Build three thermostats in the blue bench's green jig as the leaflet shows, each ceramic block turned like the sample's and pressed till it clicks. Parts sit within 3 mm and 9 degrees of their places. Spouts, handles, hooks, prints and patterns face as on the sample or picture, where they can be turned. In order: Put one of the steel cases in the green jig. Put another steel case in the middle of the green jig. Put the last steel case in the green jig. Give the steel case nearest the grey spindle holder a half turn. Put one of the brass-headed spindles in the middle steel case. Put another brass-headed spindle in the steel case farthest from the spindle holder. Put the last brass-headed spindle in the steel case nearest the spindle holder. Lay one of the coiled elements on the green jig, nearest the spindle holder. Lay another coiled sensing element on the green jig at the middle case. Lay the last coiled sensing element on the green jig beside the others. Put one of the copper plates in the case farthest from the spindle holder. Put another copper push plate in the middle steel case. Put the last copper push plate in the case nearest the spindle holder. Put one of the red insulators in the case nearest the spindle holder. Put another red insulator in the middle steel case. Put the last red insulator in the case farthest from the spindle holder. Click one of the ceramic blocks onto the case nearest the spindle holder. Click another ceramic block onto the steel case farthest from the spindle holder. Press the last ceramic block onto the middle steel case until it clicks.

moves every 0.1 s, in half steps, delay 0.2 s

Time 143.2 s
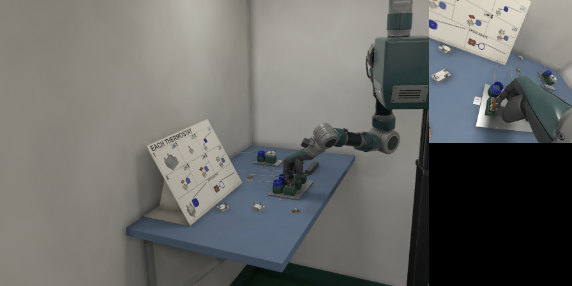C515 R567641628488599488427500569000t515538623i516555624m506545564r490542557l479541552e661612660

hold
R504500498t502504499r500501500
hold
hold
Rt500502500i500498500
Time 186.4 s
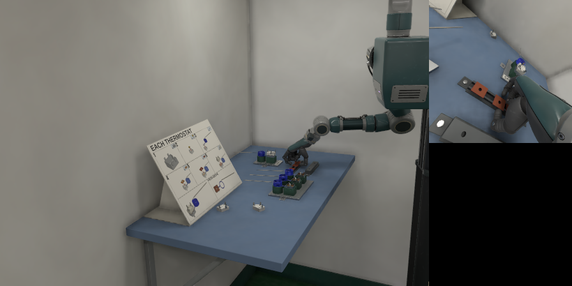C515 R587655707500600500412500547020t517522606i517571607m506543574r490540566l479539560e689597682

R500502498
Ri500495500
Ri500495500
Rt500501500i500495500
Rt501502500i501495500
Rt500499500i500499499
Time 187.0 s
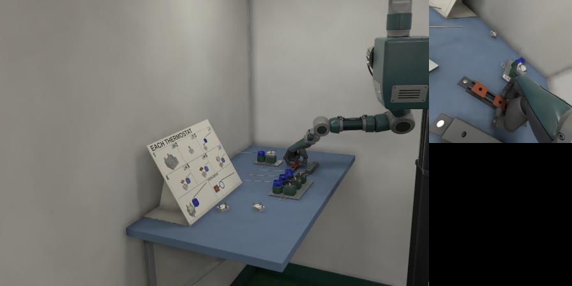C515 R587655707500600500412500547012t517527606i517565608m506543574r490540566l479539560e689597682

Rt500501499i501498498m500500498r500500497l500500498
Rm500500497
Rt500504499i500497500m500500497r500500497l500500497
R500494498i500497500m500500497r500500497
R500486496t500502500m500500497r500500497l501500498
R500470484500490500500m500500497l501501498
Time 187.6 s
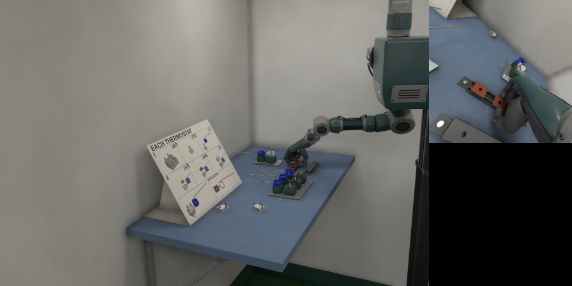C515 R587655707500600500412500547010t517528606i518563607m506543571r490540564l479539557e689597682

R497454468502474500500m500500497r500501498l500501498
R495452444502452500500
R495458424500436500500
R494470410500424500500
R492476406500420498500
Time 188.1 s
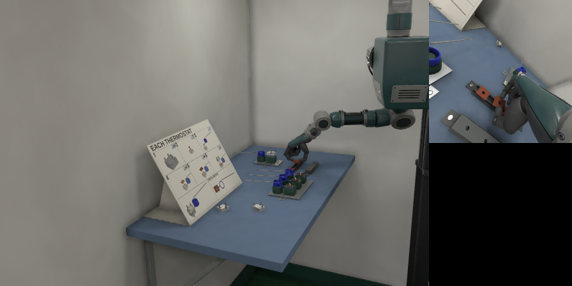C515 R586646700500600501404500527009t517529607i518563608m506543567r490541560l479540554e692588692

R492484404500418498500
R492488406500418498500
R494494408498418498500m500501500r500501499l500500499e427456563
R494496410500418500500e425480541
R492498416500424500500e428504519
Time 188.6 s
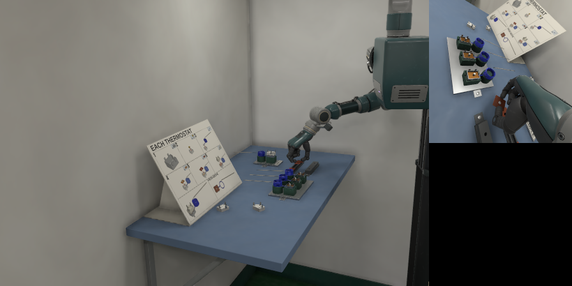C515 R584641680500600501406501466009t517529607i518563608m506543567r490541560l478540554e683575710

R495502426500432500500
R495504440498446500500
R497506454498460500500
R497508472500478500500
R500510486500490500500
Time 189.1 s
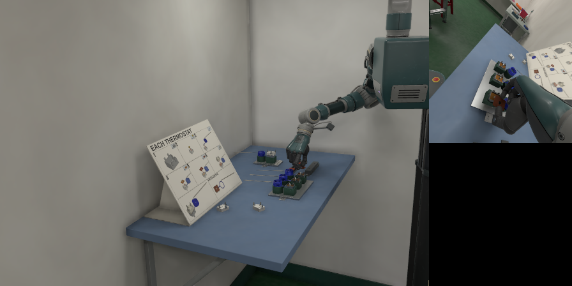C515 R582641661500600501443501418010t517529607i518563608m506544567r490542559l478540553e667576714

hold
R502502498
R500500498
hold
hold
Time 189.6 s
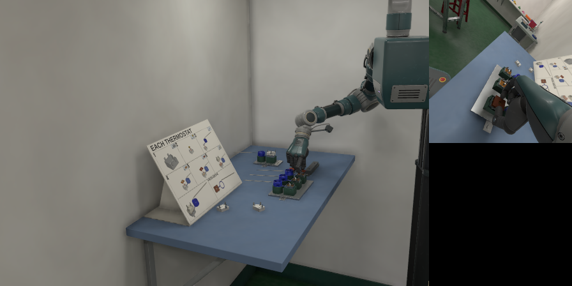C515 R582643657500600500452500412010t517529607i518563608m506544567r490542559l478540553e664579713

hold
hold
hold
hold
R504498498
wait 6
R498504498502502500500
R496508498502504500500
R496510498502506500500
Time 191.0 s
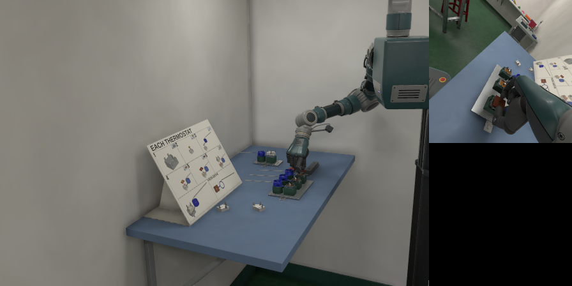C515 R582643657500600500452500412010t517529607i518563608m506544567r490542559l478540553e664579713

R498510500
R500508498
R502508498500500502500
R502506498
hold
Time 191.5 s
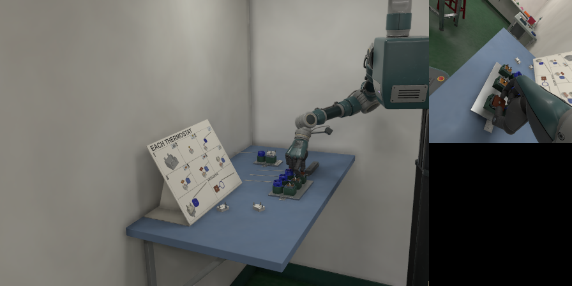C515 R581645658500600501450501414010t517529607i518563608m506544567r490542559l478540553e664580712

R502506500
hold
hold
R502502500
R502498500
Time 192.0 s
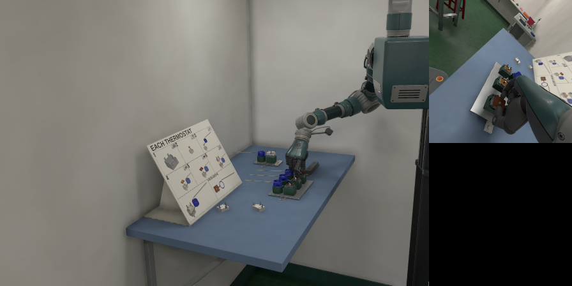C515 R581645657499600501450500414010t517529607i518563607m506544567r490542559l478540553e664580712

R502490498
R502482498
R502482498
R502486498
hold
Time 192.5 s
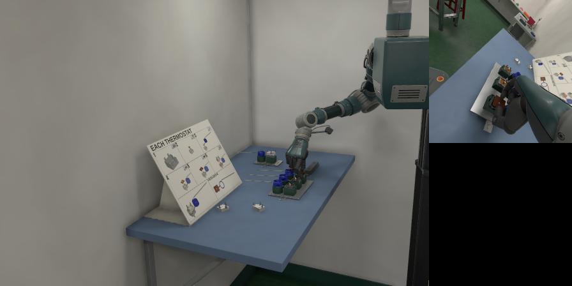C515 R581644658499600501450501414010t517529607i518563608m506544567r490542559l478540553e664580713

hold
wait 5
R502504496502500500500
R500508496506500502500
R500512496
R500512498504500502500
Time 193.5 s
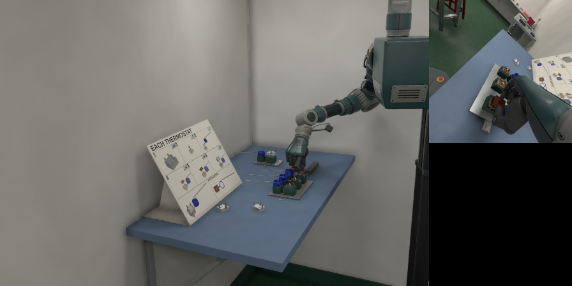C515 R581642658499600502450501414010t517529607i518563608m506544567r490542559l478540553e664579713

R502512498
R502508498
R502506498
R502506498t500502498
hold
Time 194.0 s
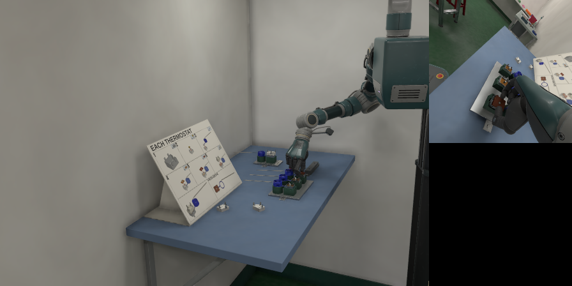C515 R581645657498600504450503414010t517529607i518563608m506544567r490542559l478540553e664580712

hold
hold
R504502500
R504498500
R502490498
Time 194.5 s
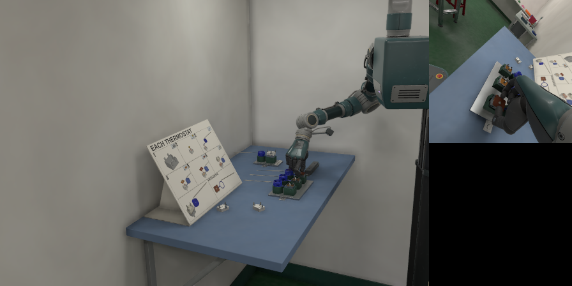C515 R581645657498600504450502414010t517529607i518563607m506544567r490542559l478540553e664580712

R502482496
R500482496
R502488498
hold
R502496498
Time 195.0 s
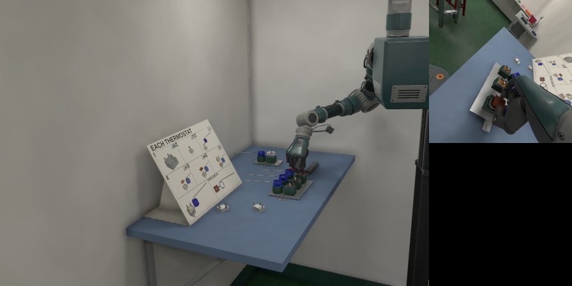C515 R581643657498600504450503414009t517529606i518564608m506544567r490542559l478540553e664579713

hold
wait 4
R500504500498500500500
R500510500496498502500
R500514500496498502500
R502514500496500502500
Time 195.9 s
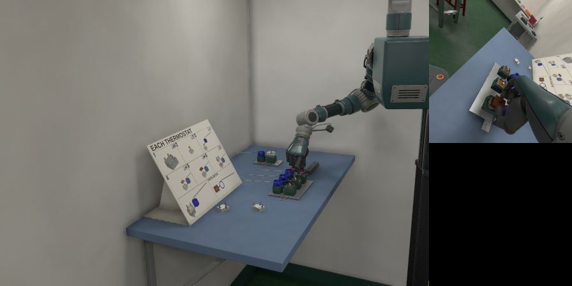C515 R581642657498600504450502414009t517529606i518564608m506544567r490542559l478540553e664579713

R502510498
R502508498
R500506498
R502506498
hold
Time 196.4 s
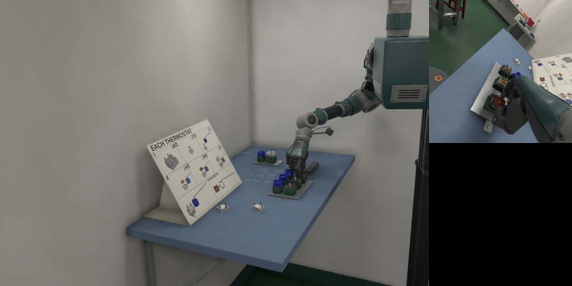C515 R581645658497600501450499413009t517529606i518564608m506544567r490542559l478540553e665580712

hold
hold
R502502500
R502500500
R502490500
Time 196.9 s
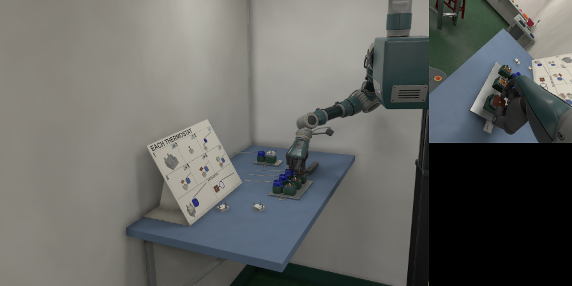C515 R581645657496600501450499413009t517529606i518564608m506544567r490542559l478540553e665580712

R502482498
R500482496
R502488496
R502494498
hold
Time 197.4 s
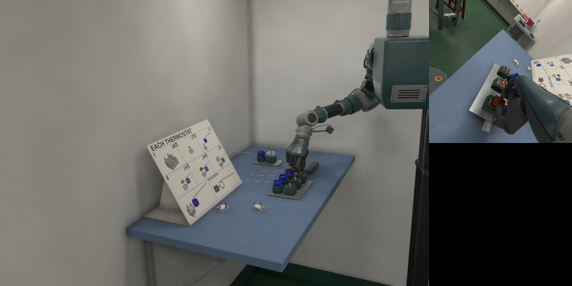C515 R581642658497600501450499413009t517529606i518564608m506544567r490542559l478540553e664578713

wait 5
R502502496
R502508496
R502510498
R502510498
R500508498
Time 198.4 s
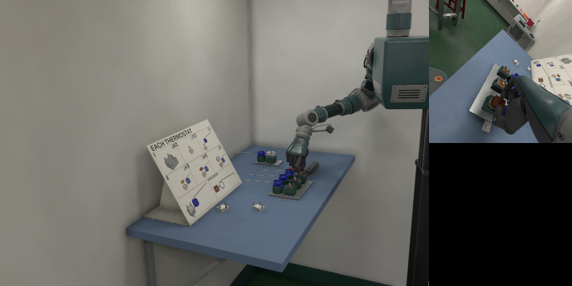C515 R581643657497600501450499413009t517529606i518564608m506544567r490542559l478540553e664579713

R500508498500498502500
R500506498
R502504498
hold
hold
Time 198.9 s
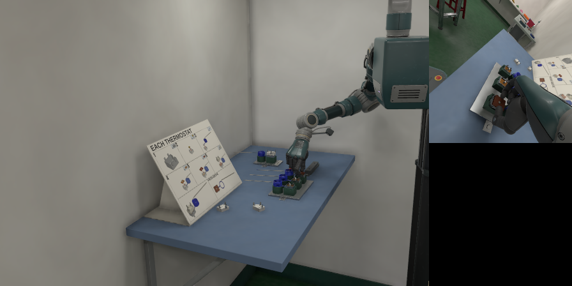C515 R581645657496600501451499413009t517529606i518564608m506544567r490542559l478540553e665579713

Rt500501499i500498499
Rt500501500i500499500
Rt500499500i500501500
Rt500498500i500502500
Rt500497501i500503500
Rt500497500i500504501
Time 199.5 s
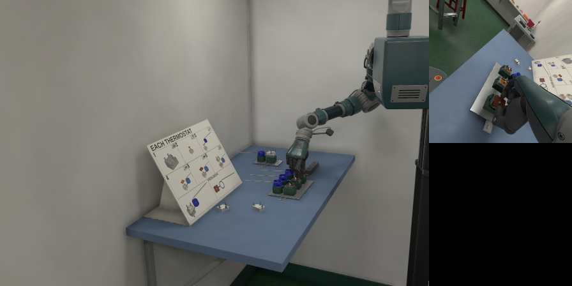C515 R581645657496600501451499413010t517529607i518564608m506544567r490542559l478540553e665579713

Rt499496500i499506501m500500503r500500502l500500502
Ri499506500m500499505r500499505l501498503
Rt500498500m500499505l501498503
Ri499503500m500500504r500499503l501499503
Ri499501500r500500502
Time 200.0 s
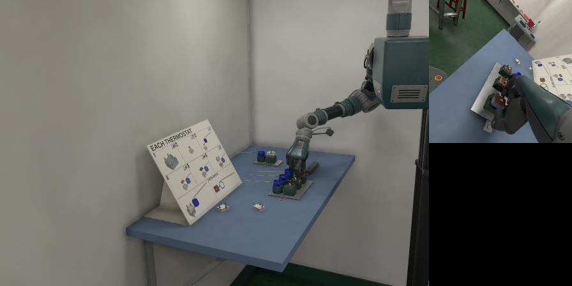C515 R581645658496600501451499413018t517524607i517571608m506544570r490541561l478540555e665579712

Ri500498500m500500502r500500502
Rl500500501
Rl500500501
hold
R502498498t500499500
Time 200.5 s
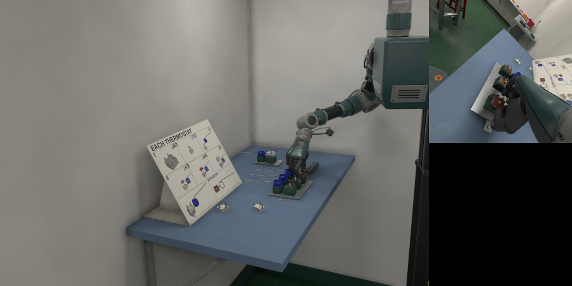C515 R581645658496600501451499413019t517523607i517571608m506543574r490540566l479539559e665579712

R502490498i500501500
R502482502500504500500
R504480522500516500500
R509482548500534500500e538466517
R513488578498552498500e556452519
R516490598498566498500e566446517
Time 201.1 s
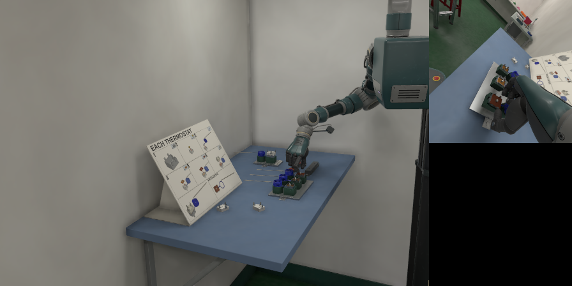C515 R581642661496600501445499417020t517522607i517572608m506543574r490541566l479539559e666577714

R518494612498574498500e570452507
R516498614498578500500
R516502618498580500500
R516504618498578500500
R516506614500574500500
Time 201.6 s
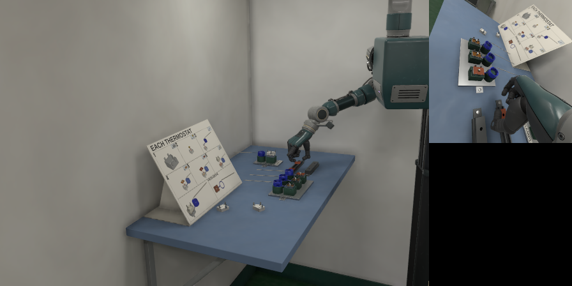C515 R586641687499600501407499463020t517522607i517572608m506543574r490541566l479539559e682567716

R516510602500566500500
R511512580500552500500
R509514558500540498500
R505512534502524498500
R502512516502512500500
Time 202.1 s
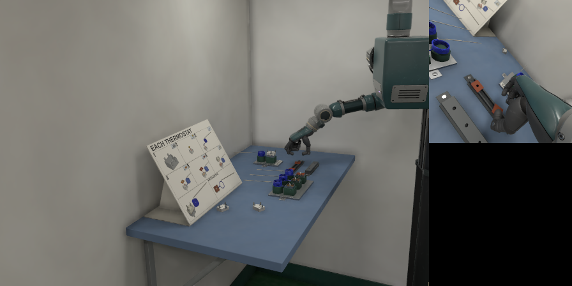C515 R590643712499600500401499517020t517522607i517572608m506543574r490541566l479539559e693575704

R500506506502504500500
R500504500500502500500
hold
hold
R500498498
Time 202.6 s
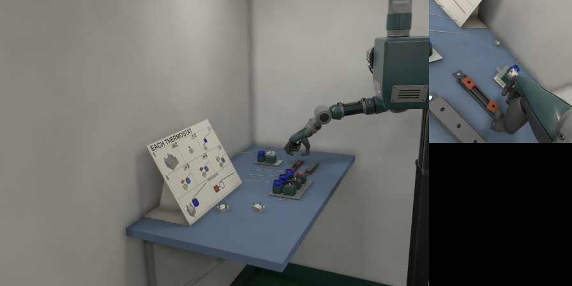C515 R591646716500600500403500526020t517522607i517572608m506543574r490541566l479539559e694579701

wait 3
R500514500
R502530502500498500500
R502538502
R500532502500498500500
R500524500
R500516500
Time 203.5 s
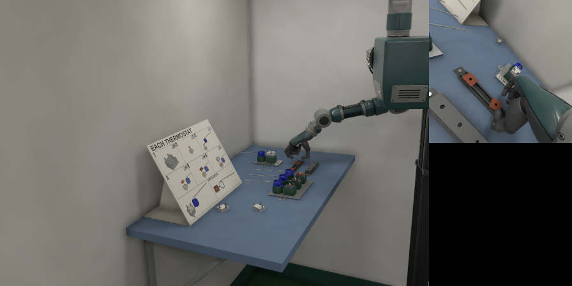C515 R591650716500600500403500525020t517522607i517572608m506543574r490541566l479539559e693580701

R502510498
hold
hold
R500500498
hold
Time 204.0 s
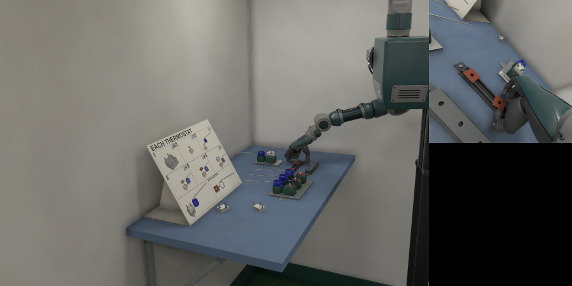C515 R591654716500600500403500525020t517522607i517572608m506543574r490541566l479539559e692581700

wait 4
R498498498
hold
hold
hold
R502500498t500505500i500495500
R502502498
Ri500495500
Ri500495500
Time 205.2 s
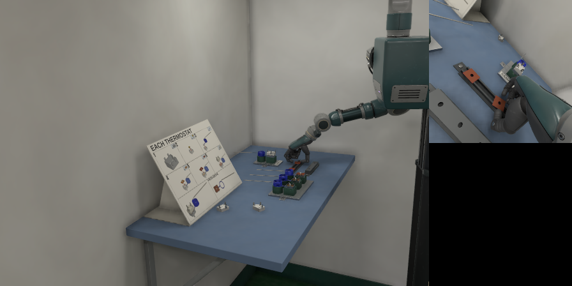C515 R591654716500600500403500525018t517523607i517571608m506543574r490541566l479539559e692581700

Rt500499500i501495500
Rt500497500i501495500
Ri501495500
Rt500502499i500499499
R502500498t500505498i500499498m500500497r500500497l500501498
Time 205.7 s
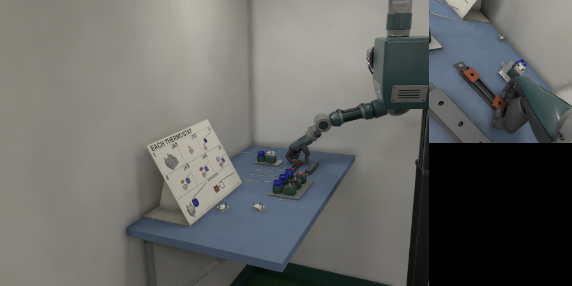C515 R591655716500600500403500525012t517525607i518563608m506543574r490541566l479539559e692581700

hold
R500494498t500503499i500497499m500500497r500500497l501500497
R498486496502498500500t500502500m500500497r500500497l501500498
R496468488502494500500m500500497l500501498
R495456472500486500500m500500497r499501498
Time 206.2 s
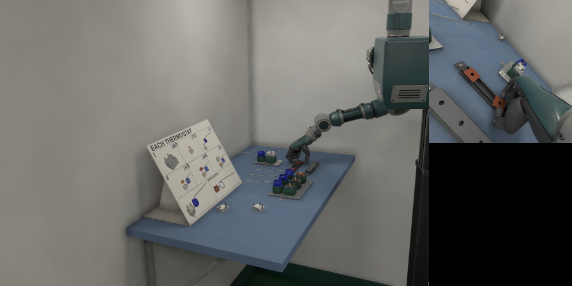C515 R591655716500600500403500525010t517528606i518563607m506543571r491541563l479539557e692581700

R489446444500472500500
R484448416500460500500
R480456394500448498500
R476466384500442498500m500501499r500501499l500500499
R474476380500440500500e445478543
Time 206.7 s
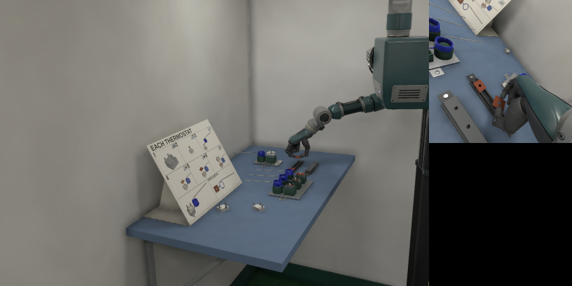C515 R588644707500600501400500507010t517528607i518563608m506543567r490541560l478540555e692575706

R476484378500438500500e439494531
R476490378500438500500e430510521
R476492380500438500500e424526507
R474498380500438500500e422544493
R474502380500438500500e418554480
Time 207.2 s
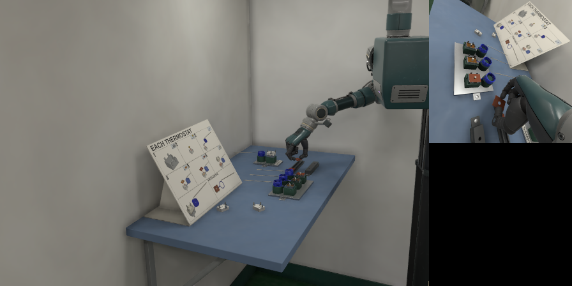C515 R582638678500600501410500457010t517528607i518563608m506544567r490542559l478540554e678571715

R474508388498444498500e417556472
R478510402498450498500e425552465
R485516424500462500500e443540469
R489518446500472502500
R495516470500486500500
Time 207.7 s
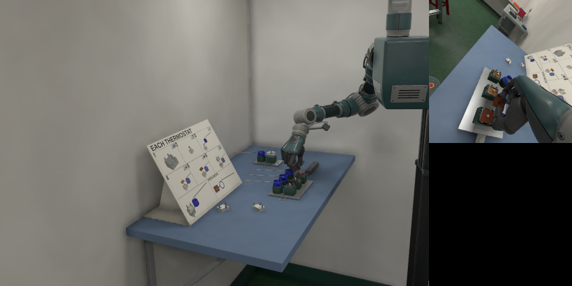C515 R575639650501600500442501419010t517528607i518563608m506544567r490542559l478540554e659584709

R498512488
R502508496500500500500
R500504498
hold
hold
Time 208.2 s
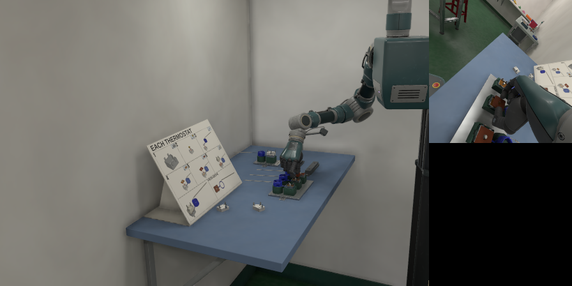C515 R573642643500600500453501412010t517528607i518563608m506544567r490542559l478540554e653589705

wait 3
R502504498502500500500
R500506496504500500500
R500508494504500500500
R500508494
R502508496502500500500
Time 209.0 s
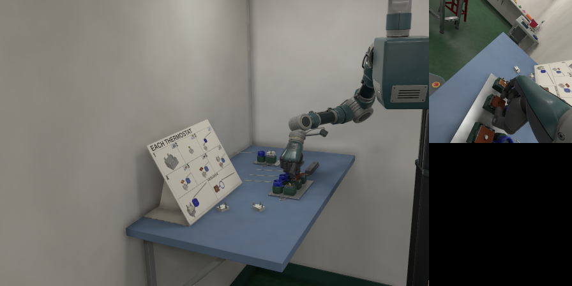C515 R573643643500600501453501412010t517528607i518563608m506544567r490542559l478540554e653589705

R502506498
R502504498
R500502498
hold
hold
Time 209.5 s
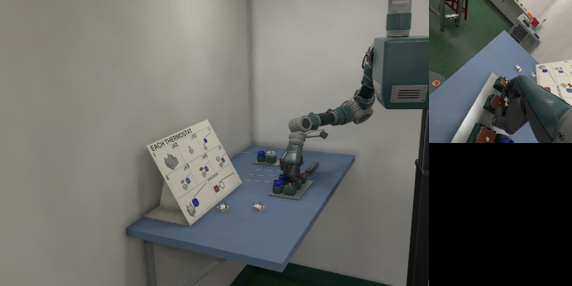C515 R573645642500600503453503412010t517528607i518563608m506544567r490542559l478540554e652590704

hold
R502502498t500501499i501498499
Rt500499500i500499500
Ri500501500
Rt500498500i500502500
R502490498t500497500i500503500
R502478502500502500500t499495500i499507500m500500502r500500502l500500502
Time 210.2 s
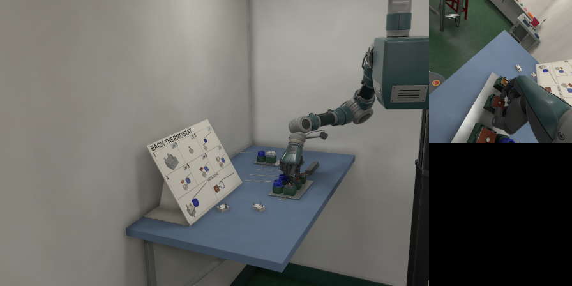C515 R573645642500600503453503412011t517527607i518563608m506544567r490542559l478540554e652590704

R502470516500514500500i499507500m500499505r500498503
R507470534500532500500m500499505r500499504
R509476558498552500500m500500505r500498503l500500502
R511482574498566502500m500500503r500500502e576476515
R512490584498574502500t501501499r500500502e584482504
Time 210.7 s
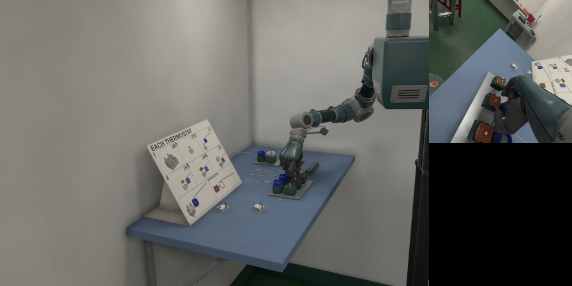C515 R573641646501600503444503417020t516522607i517571608m506543571r490541562l478540556e655588706

R514494586498578502500r500500502l501500501e582492490
R512496590498580502500l501500501e576502477
R510500590500580502500e569518459
R510504590500580502500l500499501
R510510590500578502500
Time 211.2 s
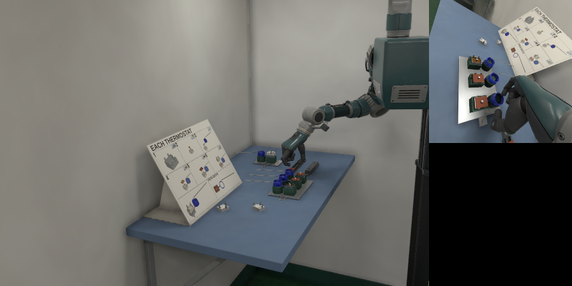C515 R576638667501600500406501466020t517522606i517572608m506543574r490540566l478540558e674584706

R512514586500574502500
R509518576500566500500l501500501
R507522560502552500500
R505524542502538500500
R502522524502524500500
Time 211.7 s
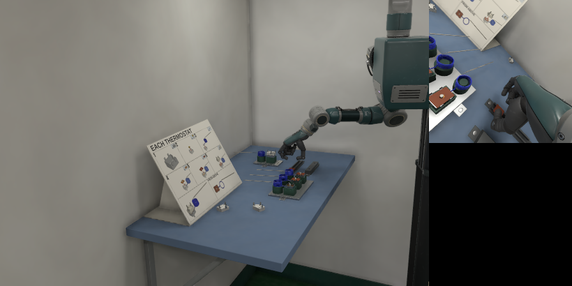C515 R579641689500600499404500530019t517523606i517572608m506543574r490540566l478539559e685593691

R500514510
R500508502502504500500
hold
hold
R500500498
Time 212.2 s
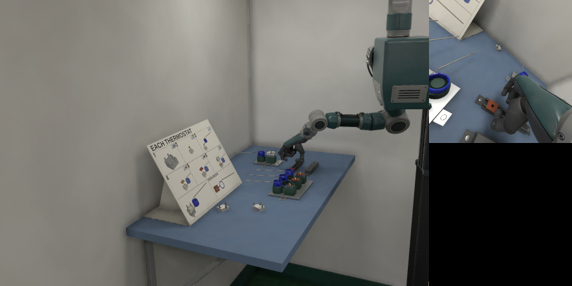C515 R580646695500600500412500547019t517523606i517572608m506543574r490540566l479539559e685597685

hold
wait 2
R500512498
R500528498
R502536498
R502532498
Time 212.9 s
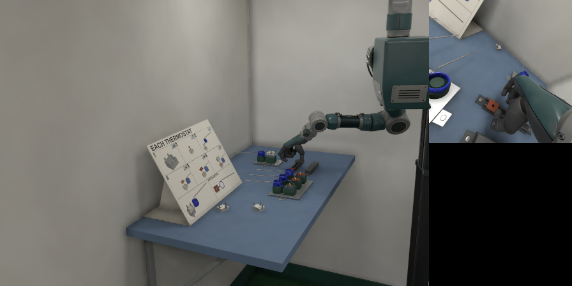C515 R580647695500600500412500548019t517523606i517572608m506543574r490540566l479539559e685598684

R502524498
R500516498
R500510498
hold
hold
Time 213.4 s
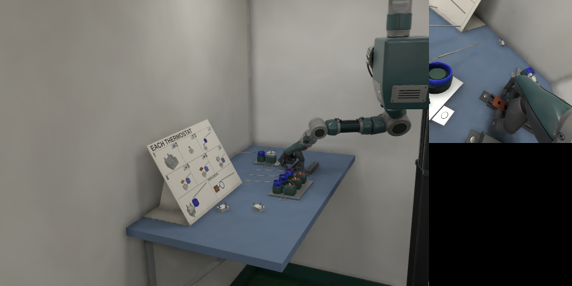C515 R580654695500600500412500548019t517523606i517572608m506543574r490540566l479539559e684599682

hold
R500500498t500505501i500495500
R500502498
Rt500504500i500495500
Ri501494500
Rt500501500i501494500
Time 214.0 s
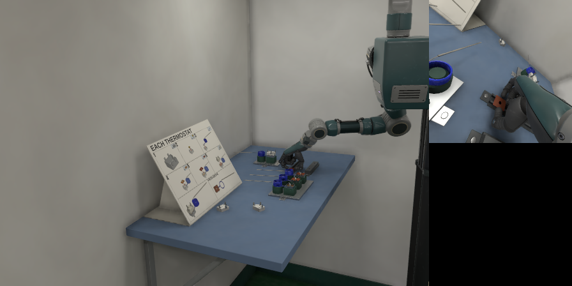C515 R580655695500600500412500547013t517527607i517567608m506543574r490540566l479539559e684599682

Ri500499499
Rt500500499i500498498r500500499l500500499
Rt500501498m500500497r500500497l500500497
Rt501503499i501496499
Rm500500497r500500497l500500498
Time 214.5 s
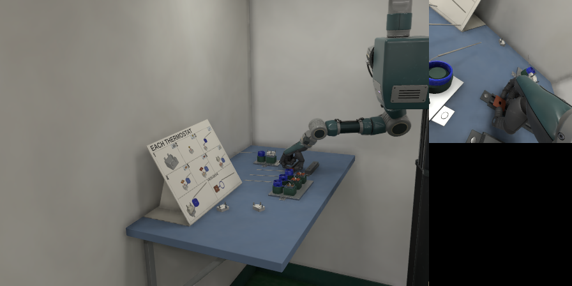C515 R580655695500600500412500547011t517527606i518563607m506543573r490540565l479539558e684599682

R502494498t500502500m500500497r500500497l500500498
R502486496500498500500m500500497l500501498
R498466486500492500500m500500497r500501498
R495448470500480500500
R489440436500458500500
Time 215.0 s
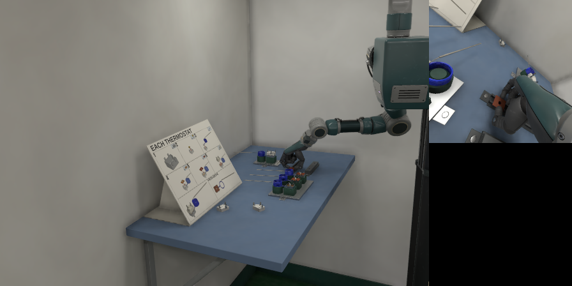C515 R580653695500600500412500547010t517528607i518563608m506543568r490540561l478540555e685599682

R482444404500438500500m500501499r500501499l500500499
R478454382500424498500
R476466374500418498500
R476478370500414500500
R476488370500414500500
